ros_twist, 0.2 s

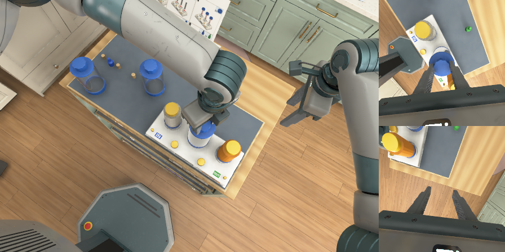R 719 -281 210, 0 0 -100, 99 17 0, 62. L 548 -93 203, 0 0 -100, 94 -35 0, 42. Base. Camera 350 -139 785, 28 13 -95, 55 -83 5

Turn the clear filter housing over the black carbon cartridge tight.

right_twist: {linear: {x: 0.000, y: 0.000, z: 0.000}, angular: {x: 0.00, y: 0.00, z: 0.00}}
right_gripper: {position: 0.062}
left_twist: {linear: {x: 0.000, y: -0.002, z: 0.000}, angular: {x: 0.00, y: 0.00, z: -1.66}}
left_gripper: {position: 0.033}
cmd_vel: {linear: {x: 0.000, y: 0.000}, angular: {z: 0.00}}
